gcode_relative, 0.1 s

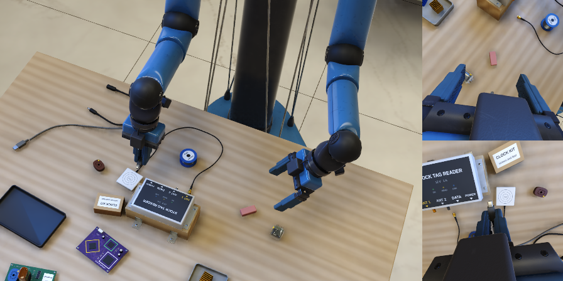R 543 -240 124, 16 -4 -99, -18 -98 1, 11. L 557 116 125, 15 -56 -82, -97 -25 -1, 94. Base. Camera 1398 35 1495, -57 -7 -82, -19 98 5

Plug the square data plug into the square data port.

T1 G91 G1 X-7.1 Y18.8 Z-4.9 A0.0 B0.0 C0.0 S0.0
